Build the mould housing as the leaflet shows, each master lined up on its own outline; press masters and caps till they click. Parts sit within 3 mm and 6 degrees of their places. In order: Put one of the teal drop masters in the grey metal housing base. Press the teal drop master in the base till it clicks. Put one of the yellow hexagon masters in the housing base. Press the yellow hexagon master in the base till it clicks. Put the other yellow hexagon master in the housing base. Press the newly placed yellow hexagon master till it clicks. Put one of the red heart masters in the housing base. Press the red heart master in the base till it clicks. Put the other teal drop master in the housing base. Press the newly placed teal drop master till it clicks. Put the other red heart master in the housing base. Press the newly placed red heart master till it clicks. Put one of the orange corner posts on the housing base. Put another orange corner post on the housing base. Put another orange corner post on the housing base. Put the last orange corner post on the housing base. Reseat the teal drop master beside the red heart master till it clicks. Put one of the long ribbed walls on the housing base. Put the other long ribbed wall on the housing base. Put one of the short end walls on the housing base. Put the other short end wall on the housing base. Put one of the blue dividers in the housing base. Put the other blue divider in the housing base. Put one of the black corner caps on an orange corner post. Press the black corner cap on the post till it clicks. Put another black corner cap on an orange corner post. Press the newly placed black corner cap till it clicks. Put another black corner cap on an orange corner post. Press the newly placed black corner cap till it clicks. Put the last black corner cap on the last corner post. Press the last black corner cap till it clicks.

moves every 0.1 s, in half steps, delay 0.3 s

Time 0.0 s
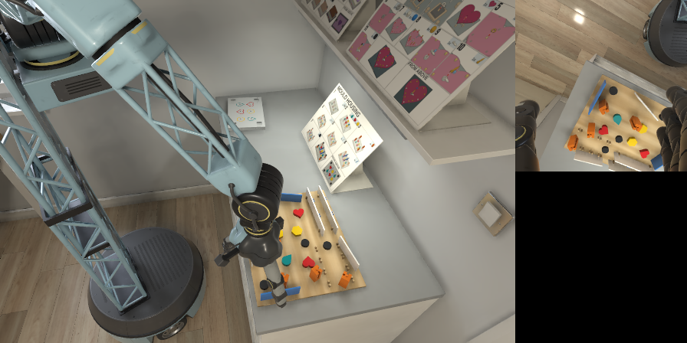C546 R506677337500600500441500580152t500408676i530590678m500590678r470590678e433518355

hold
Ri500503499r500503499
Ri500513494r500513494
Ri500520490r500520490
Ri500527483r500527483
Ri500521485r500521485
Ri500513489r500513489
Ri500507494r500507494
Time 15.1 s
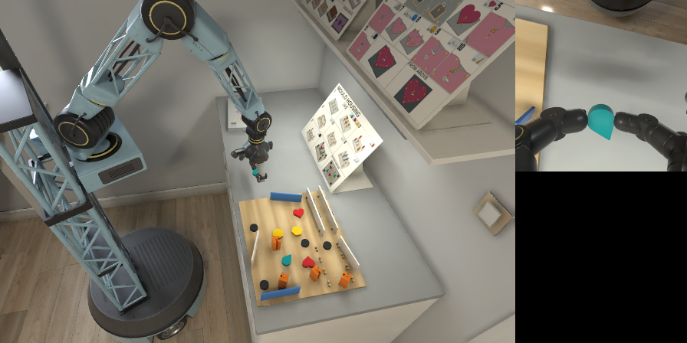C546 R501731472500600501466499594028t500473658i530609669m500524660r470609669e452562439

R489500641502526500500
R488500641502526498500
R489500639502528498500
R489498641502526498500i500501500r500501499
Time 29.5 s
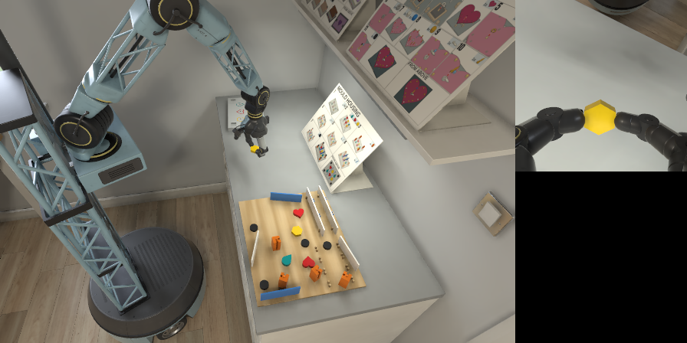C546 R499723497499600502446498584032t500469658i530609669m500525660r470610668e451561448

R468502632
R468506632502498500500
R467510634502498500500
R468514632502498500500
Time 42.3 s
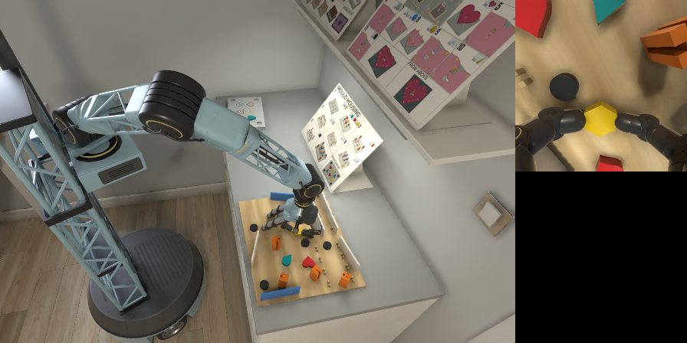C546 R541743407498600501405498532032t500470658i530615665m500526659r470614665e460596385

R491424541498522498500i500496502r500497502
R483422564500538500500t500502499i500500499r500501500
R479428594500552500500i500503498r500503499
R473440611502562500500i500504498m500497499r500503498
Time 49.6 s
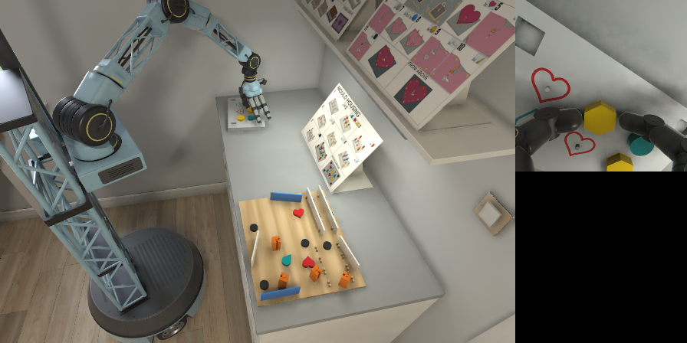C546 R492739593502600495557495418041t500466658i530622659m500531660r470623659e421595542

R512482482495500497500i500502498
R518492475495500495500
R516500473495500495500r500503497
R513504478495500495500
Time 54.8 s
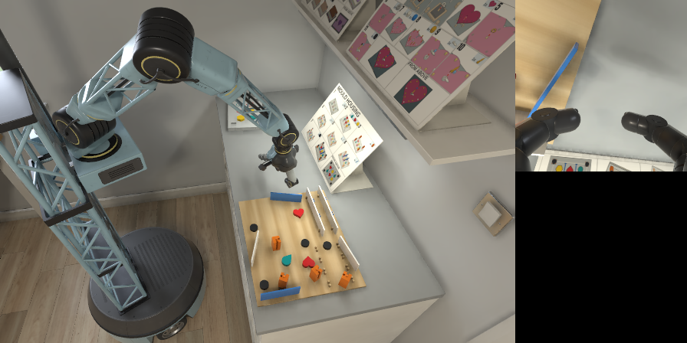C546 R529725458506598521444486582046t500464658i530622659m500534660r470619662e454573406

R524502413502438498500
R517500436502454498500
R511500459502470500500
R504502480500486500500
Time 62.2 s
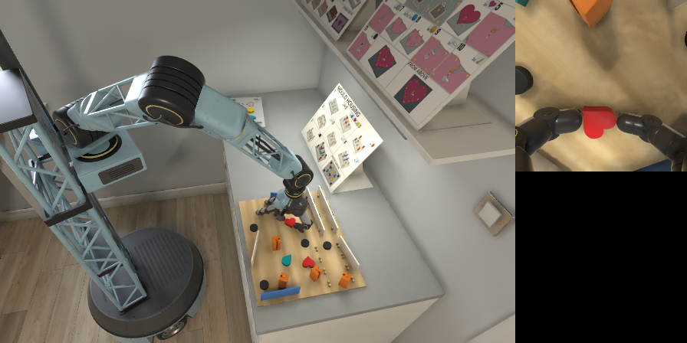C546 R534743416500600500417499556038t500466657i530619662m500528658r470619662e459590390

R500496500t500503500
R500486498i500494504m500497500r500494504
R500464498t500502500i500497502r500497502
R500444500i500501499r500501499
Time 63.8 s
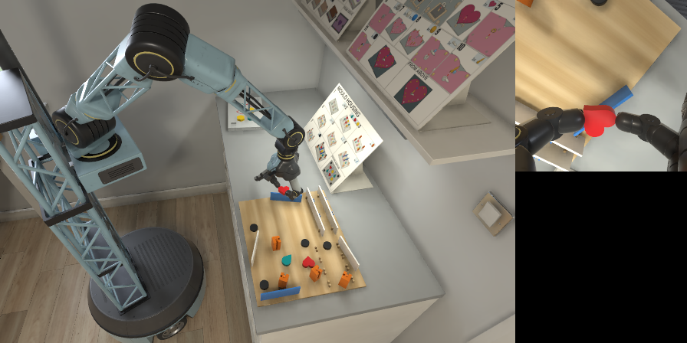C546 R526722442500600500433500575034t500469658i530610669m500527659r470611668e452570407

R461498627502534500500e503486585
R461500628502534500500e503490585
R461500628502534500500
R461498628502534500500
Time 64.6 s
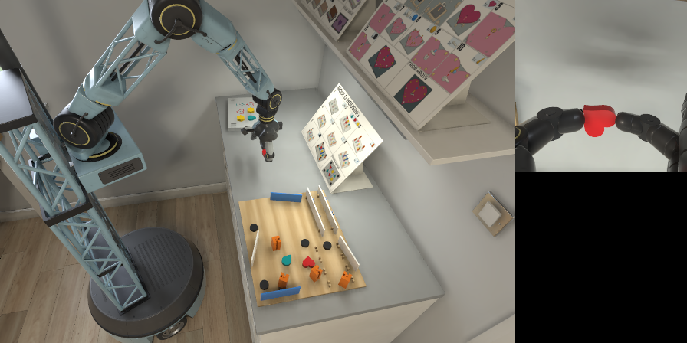C546 R510722493500600502478498597034t500469658i530610669m500527659r470611668e454563444

R461500627502534500500
R463500629502534498500
R461500628500534498500
R461500628500536498500
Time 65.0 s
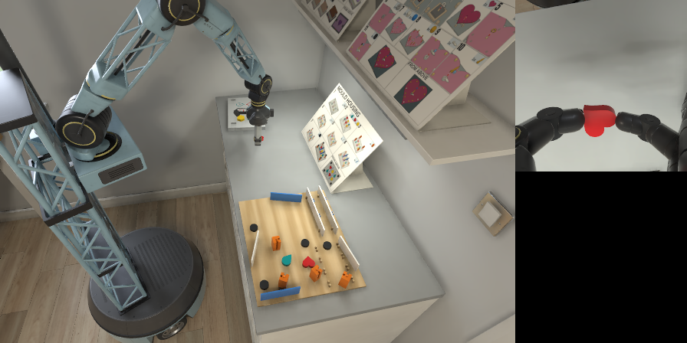C546 R503722516500600502500498600034t500469658i530610669m500527659r470611668e452563464

R459504628502534500500
R459506628502534500500
R461510627502534498500
R461516628502534498500e473532590
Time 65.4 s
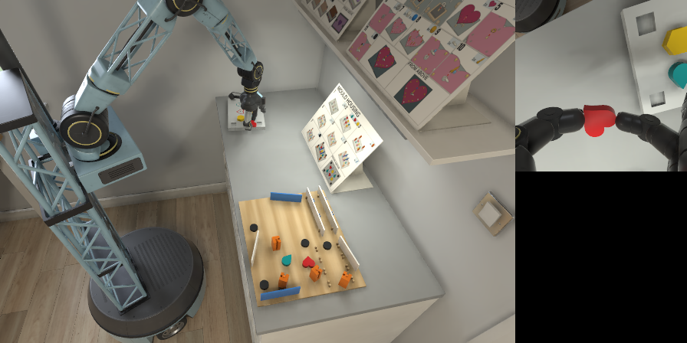C546 R494722545502600502528497596034t500469658i530610669m500527659r470611668e447565484

R462526625502534498500e476540589
R463532617502532498500e474546588
R470538598502526498500e476546579
R475540574500520498500e483544564
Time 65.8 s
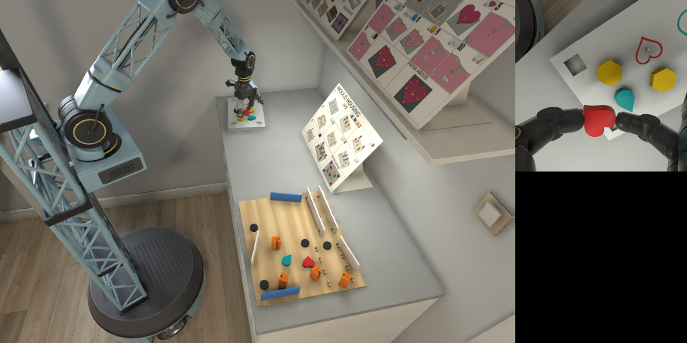C546 R485724571502600503550497586034t500469658i530610669m500527659r470611668e441570503

R486540542500512498500e495536542
R494536519e501526525
R499520504
hold
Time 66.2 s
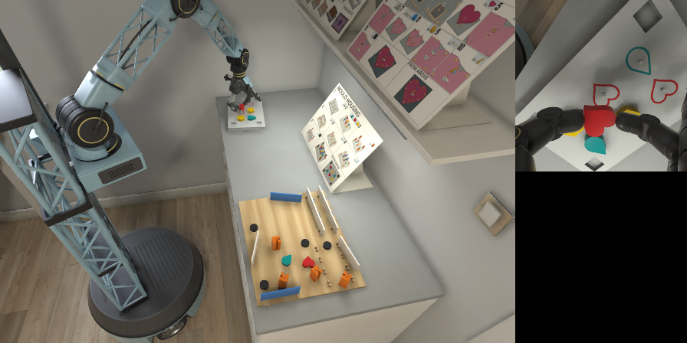C546 R479732591503600502566496575034t500469658i530610669m500527659r470611668e437580519

hold
hold
hold
R502504500501502496500t500502500i500507495r500506496
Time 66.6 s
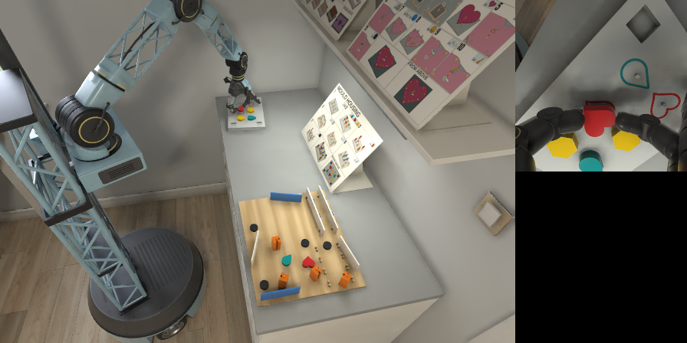C546 R478737594503600502568496573034t500469658i530610669m500527659r470611668e437583522

R502506500500502492500
R500506502499502494500i500507495m500498499r500505496
R500504502t500502499r500503497
R502504498i500503498r500501499
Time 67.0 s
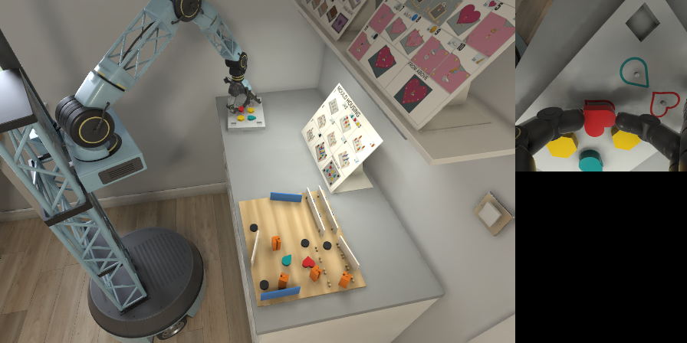C546 R478737593505600503568494573034t500469658i530613667m500527659r470614666e436583522

R500506498r500499500
R500506500i500502498r500498501
R500506500
Ri500499500
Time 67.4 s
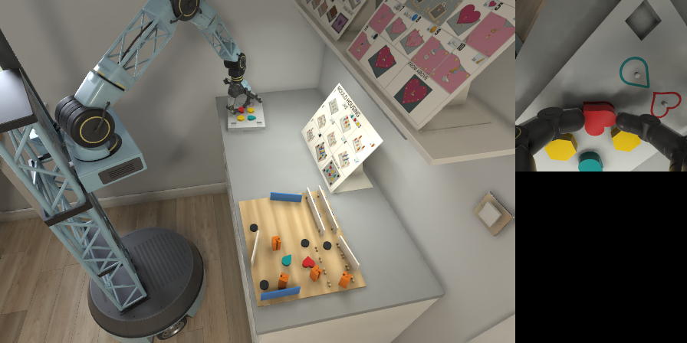C546 R478738594507600502569493572034t500470658i530617663m500527659r470617663e435583524

Ri500498502r500501500
R500500500
hold
Ri500502498
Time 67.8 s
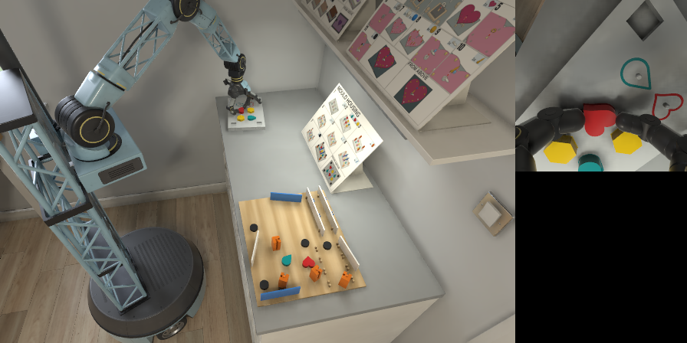C546 R478739594507600502569493572034t500470658i530617663m500527659r470615664e435584524

Rt500501500i500502499m500499500
Rt500499500i500501499m500499500
Rm500501500
Rt500499500
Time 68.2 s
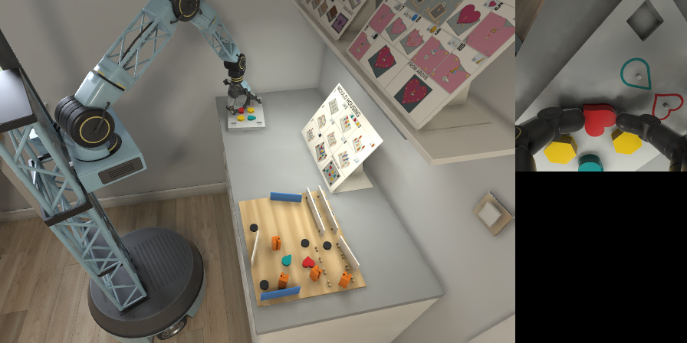C546 R478739594507600502569493572034t500470658i530617664m500527659r470616664e435584524

Rt500499500m500502500
Rt500498500
Rt500496500m500503500
Rt500497500
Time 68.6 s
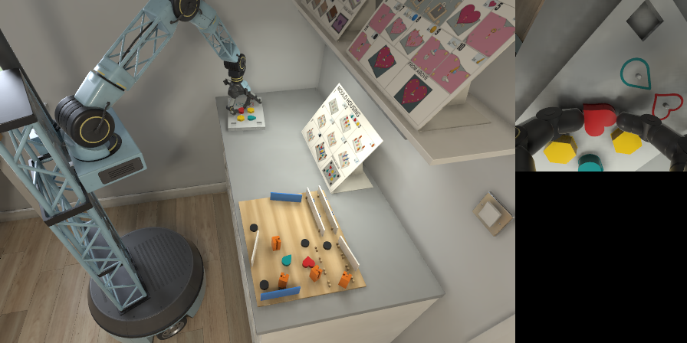C546 R478739594507600502569493572037t500468658i530618663m500528660r470616664e435584524

Rt500499500i500503498m500502500r500504497
Ri500505496r500506495
R500496500i500505495m500501500r500506495
R500490500i500504497r500504496
R502482500i500503497r500504496
R503476503
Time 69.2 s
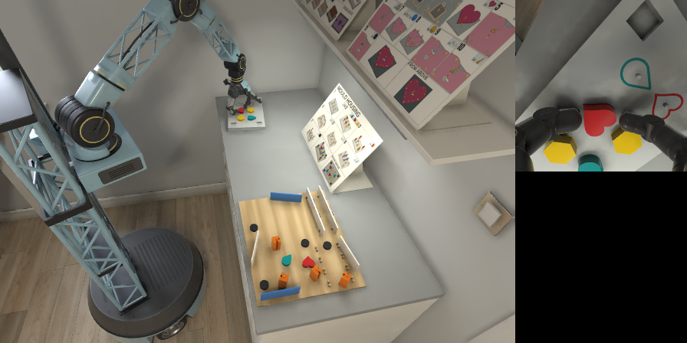C546 R478739594507600502569493572042t500466658i530619662m500531660r470619662e435584524

R510480509504500499500i500502498r500505496
R517488516507500497500
R520498519509500498500
R518502519508500500500r500501499
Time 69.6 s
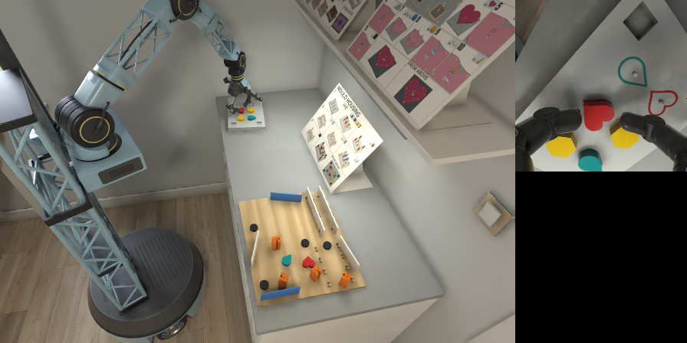C546 R479736594507600502569493572042t500466658i530624657m500532660r470621661e434582523

R511506513506500499500
R507508506
R502512502
R500518500
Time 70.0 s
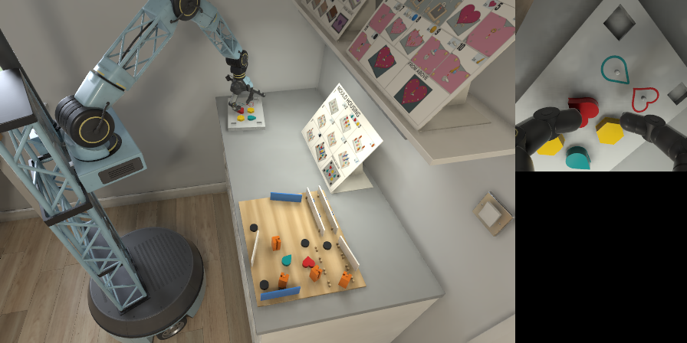C546 R482735598508599507569489572042t500466658i530625657m500532660r470625657e436583522

R500524500
R502530500
R502532500t500499503
Rt500499504
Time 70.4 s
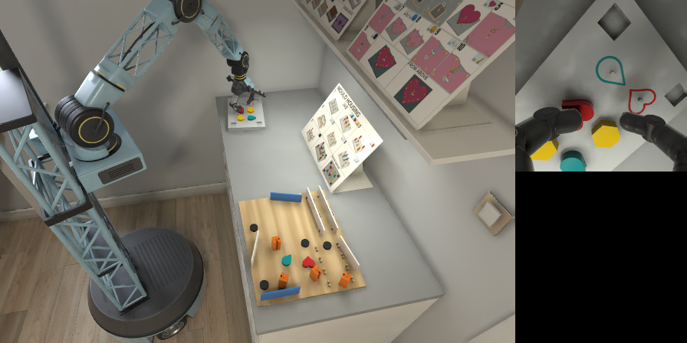C546 R483736598508599509569488572042t500466657i530625657m500532660r470625657e437584523

Rt500498506
R503526503
Rt500497507
R503522503t500497508
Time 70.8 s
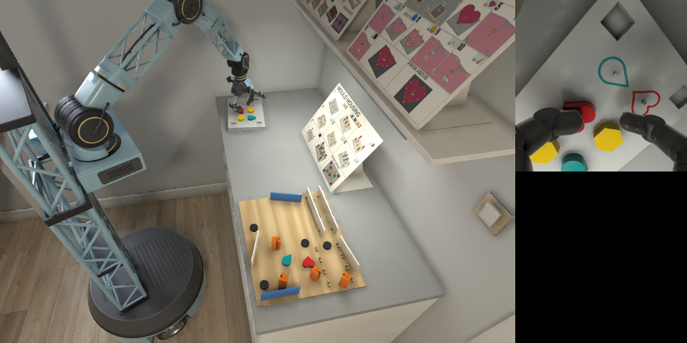C546 R482737598507599508569490572041t500467654i530625657m500532660r470625657e438585523

R503502503t500497508
R502476500t500497508
R500448500502500498500t500497506
R498422500500500500500t500499501
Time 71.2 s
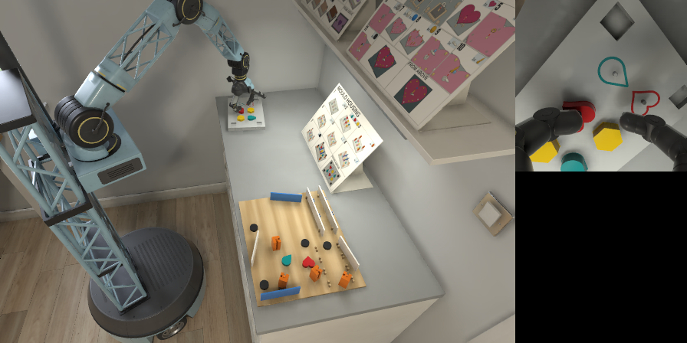C546 R482737598507599507569490572041t500467655i530625657m500532660r470625657e438585523

R502412500495500503500t500502497
R502422500492500508500t500502496
R502446500489500512500
R502466500490500510500t500501498
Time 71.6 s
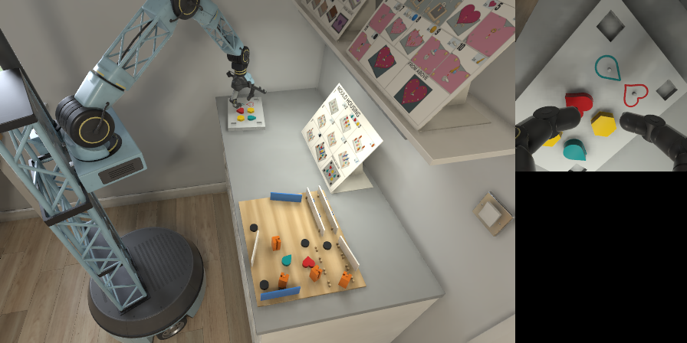C546 R483728598507599508569489572045t500464663i530625657m500532660r470625657e435579520

R500488502492500506500t500500499
R500496502
hold
hold
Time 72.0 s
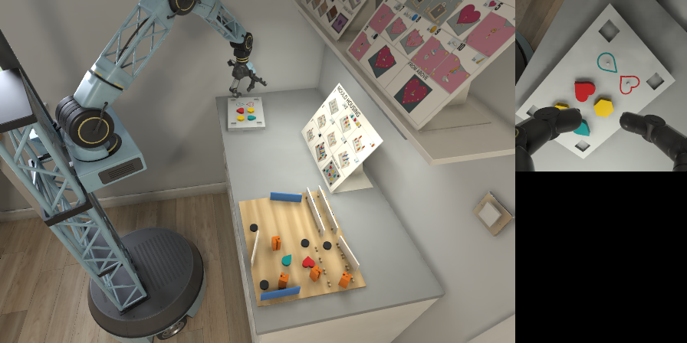C546 R483716598502600502569498572042t500466659i530625657m500532660r470625657e435577517

hold
hold
R500500500t500494507m500507507
Rt500478517m500525517
Rt500458519m500545518
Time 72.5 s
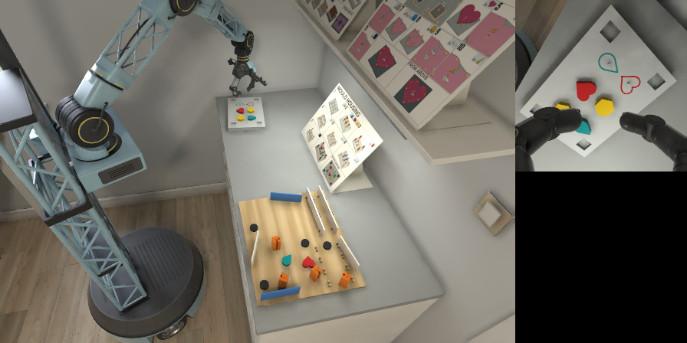C546 R483715598500600500569499572042t500466658i530625657m500532660r470625657e435577518

Rt500452510m500548509
Rt500467503m500531501
Rt500482498m500514498
Rt500491498
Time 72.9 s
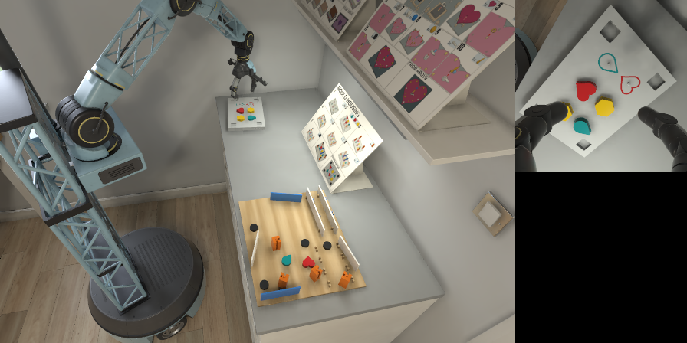C546 R483715599500600500569500572109t500436678i530625657m500568679r470625657e435577518

hold
Rt500499499m500498500
R502496492t500505499m500494500
R504492482500498500500t500508499m500491500
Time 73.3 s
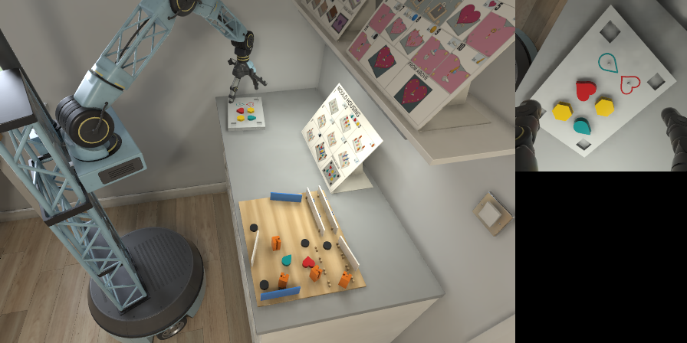C546 R483715599500600500569500572152t500410677i530625657m500590678r470625657e435577518

R509492461500496500500t500509500m500490500
R514496440500494500500t500510500m500490500
R518502420500494500500t500509500m500490500
R518500414500492500500t500508500m500490500
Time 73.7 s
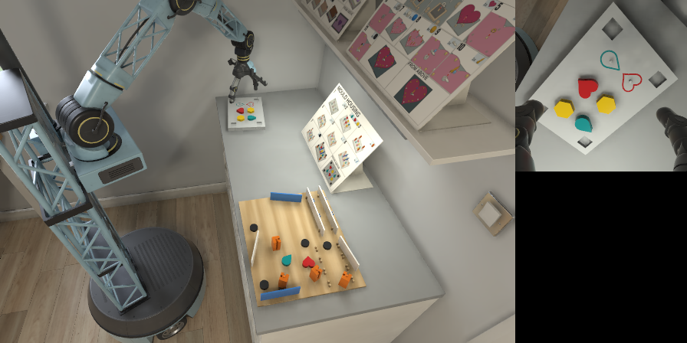C546 R483715597501600500569500573147t500413676i530625657m500584678r470625657e435576517

R518500412500492500500t500506500m500489500
R520500412500492500500t500506500m500489500
R520500412500492500500t500507499m500489500
R520500412502492498500t500508499m500489500
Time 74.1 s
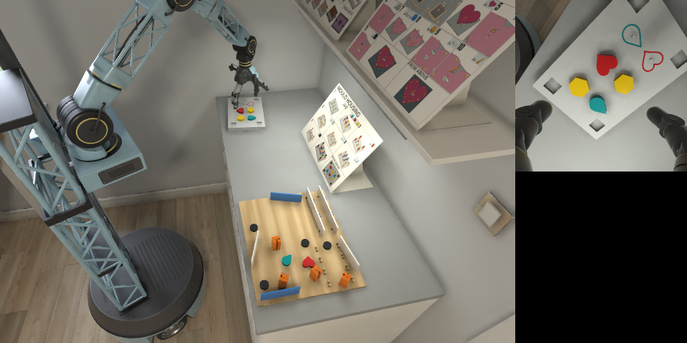C546 R487714581501600501564499577120t500425676i530625657m500569678r470625657e437570508

R518500412502492498500t500508500m500489500
R518500412500492500500t500509500m500489500e513480441
R520500412500492500500t500509500m500489500
R520500412500494500500t500509500m500488500
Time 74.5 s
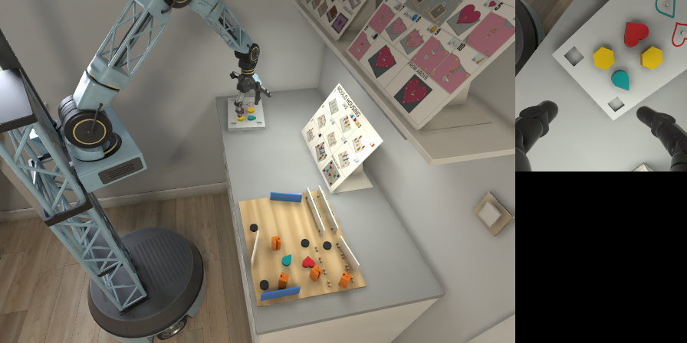C546 R491714563502600502560497580098t500433676i530625657m500555678r470625657e439565498

R518498414500492500500t500509500m500488500
R518500414500492500500t500509500m500488500
R520500412500492500500t500509500m500495500
R520500410500494500500t500510500m500495500
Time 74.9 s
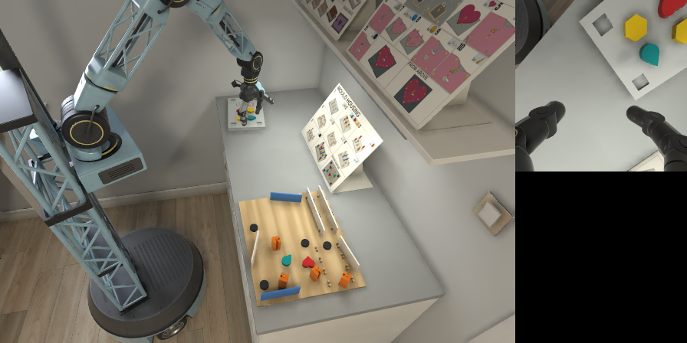C546 R495714545502600503556496583075t500443676i530625657m500541678r470625657e441560486

R518500412500492500500t500511500m500497500
R518500414500492500500t500512500m500497500
R519500414500492498500t500512500
R518500412500492500500t500501499i500498502m500496499r500498502
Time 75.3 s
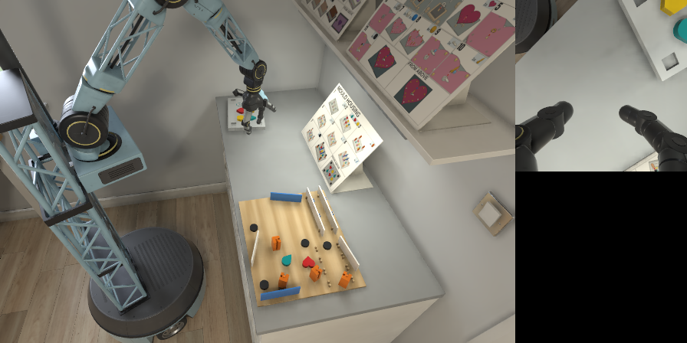C546 R499714528502600504551496586056t500453676i530625657m500533678r470625657e442557475

R518500412500492500500t500501500i500501500m500499500r500499500
R520500412502494500500t500503500
R518500412502494500500t500503500i500499500m500498500
R518500412500492500500i500497502r500501499
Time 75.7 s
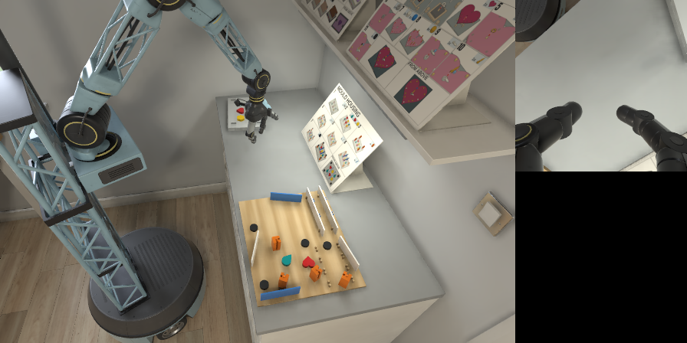C546 R502714513503600504546495589043t500463676i530624657m500530678r470625657e443555464

R518500414500492498500t500502500i500501499m500501500r500505496
R519500414500492498500t500503500i500503497r500503497
R518498412500492500500i500503497r500505496
R520500412500492500500i500505496r500505496
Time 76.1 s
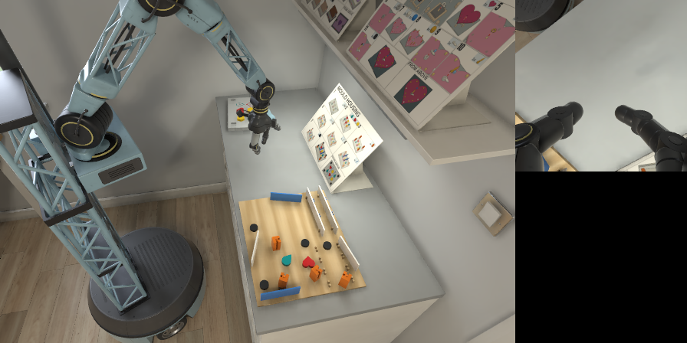C546 R507714493502600506540494591040t500465676i530619662m500528678r470619662e444554452

R520500412502492500500i500503497r500505496
R518500412502492500500
R518500412500492500500i500505496e499508434
R518500414500492498500i500503497r500501499e498508438
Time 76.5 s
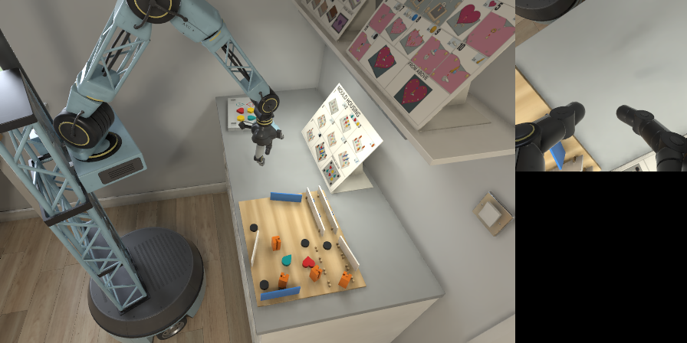C546 R511714475503600507535493593039t500467676i530620661m500530678r470623659e444554440

R518500412500494498500
R518500412502494500500i500505496
R520500414502492500500i500503497
R520500412500492500500
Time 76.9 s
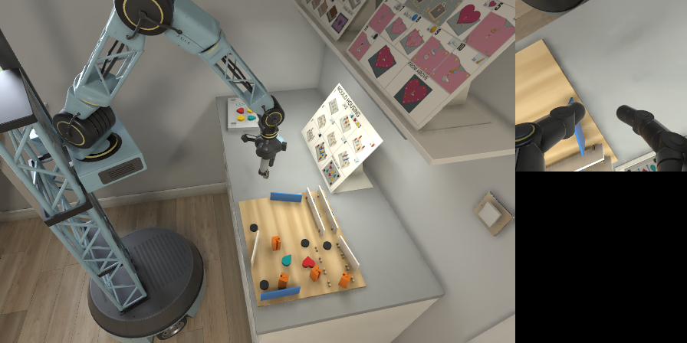C546 R514714460503600508530492595039t500468676i530620661m500530678r470623658e444556427

R518500412500492500500i500505496
R518502414500492500500i500505496
R518502414502492498500
R518502412502492498500i500505496
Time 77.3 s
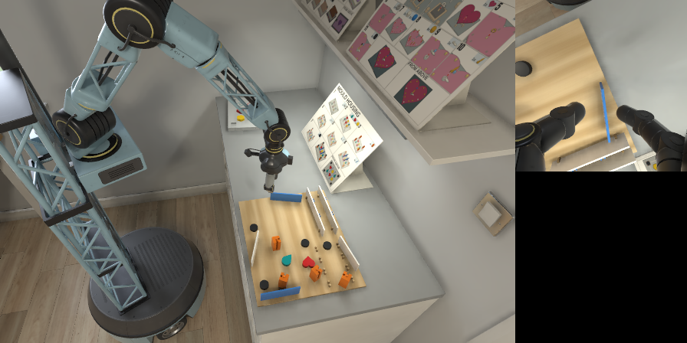C546 R519714440502600509524491597039t500468676i530617663m500530678r470623658e443558415

R518502412500492500500
R519504414500492500500
R519506416500492500500
R518506414500494498500
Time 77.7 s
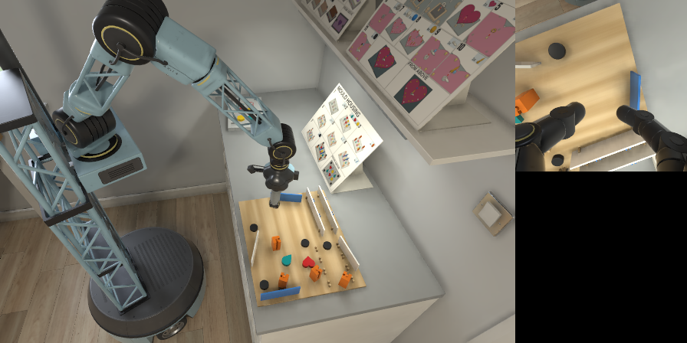C546 R522714422502599510518489598039t500468676i530623659m500530678r470623658e442561404

R518506412500494498500
R517508418502494500500
R512506447
R504504480500498500500
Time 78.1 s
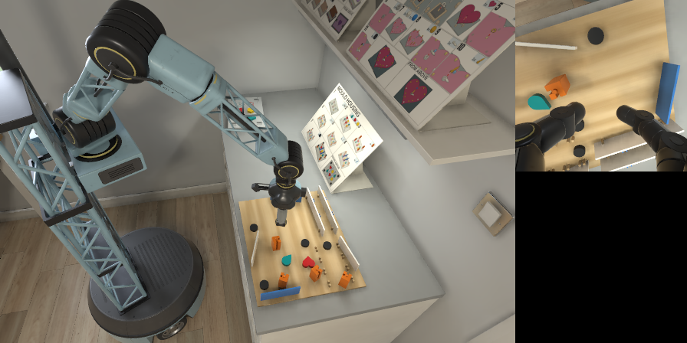C546 R526715405502599511513489599039t500468676i530623659m500530678r470623658e441566394

R500498502
hold
hold
hold
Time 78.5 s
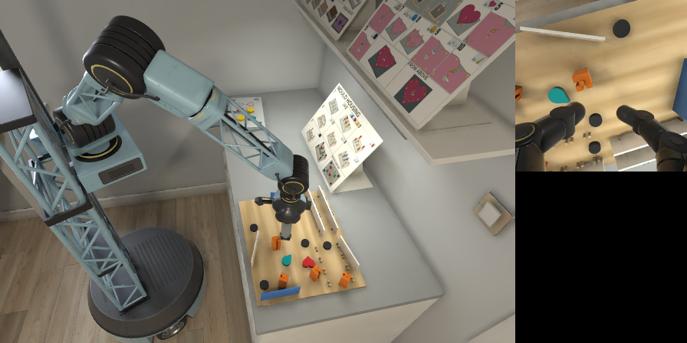C546 R528717396501599512510488599039t500468676i530623659m500530678r470623658e441571387

R507506469500496500500
R514512440500494500500
R515520436
R509518459500496500500e501528469
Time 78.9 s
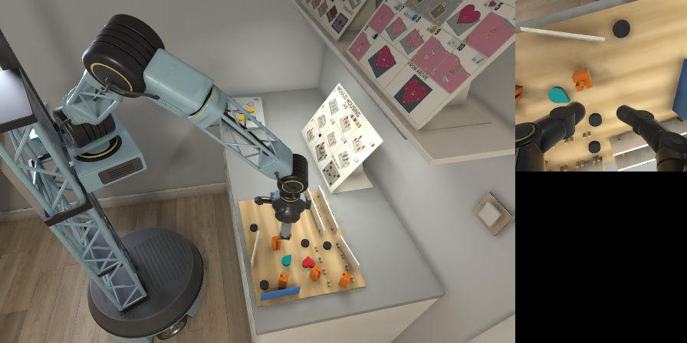C546 R528716396501599512510488599039t500468676i530623659m500530678r470623658e441570387

R504510484e500516482
Re498504491
R500500500
hold
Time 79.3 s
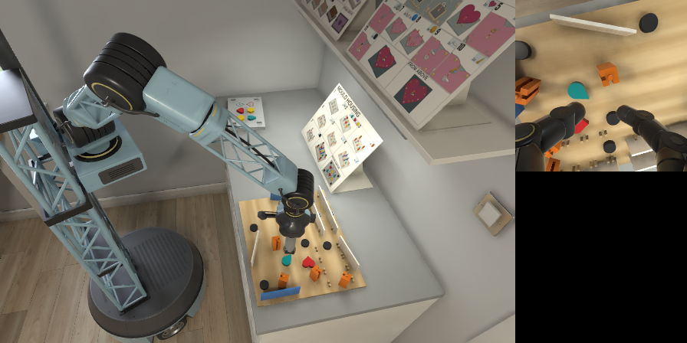C546 R531720385500599512506488599039t500468676i530623659m500530678r470623658e442576381

hold
R500512500
R500526502
R500546502
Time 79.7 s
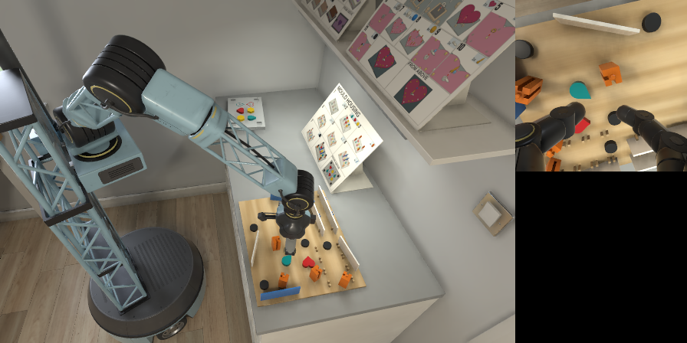C546 R531720385501599512506488599039t500468676i530623659m500530678r470623658e442577380

R500556502
R500554502
R500544502
R498530500500500498500
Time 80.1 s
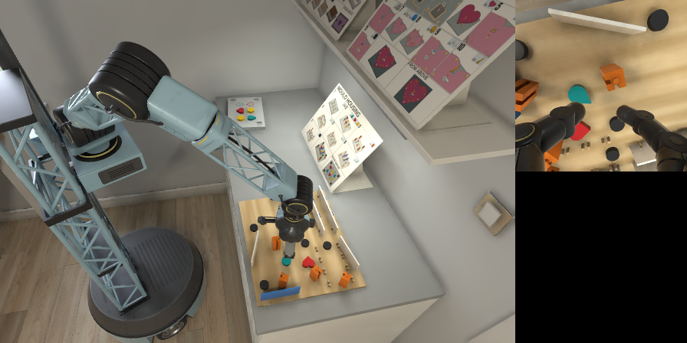C546 R531726385500599512506488599039t500468676i530623659m500530678r470623658e444579379

R500518500
R500508500
Rt500499500
hold
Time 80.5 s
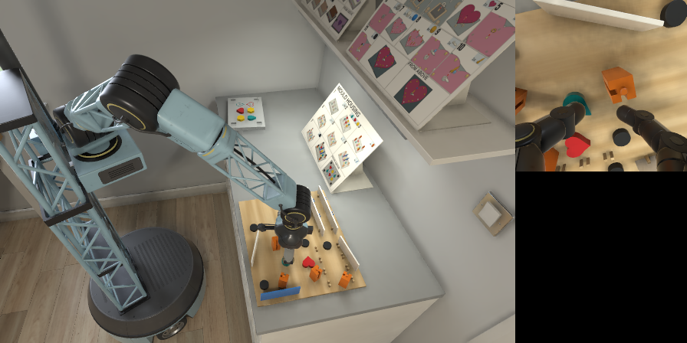C546 R531735385501599512506488599039t500468676i530623659m500530678r470623658e447585378

Rt500498501
R500504502t500498501
R503504507
R507506516t500497501
R511506525
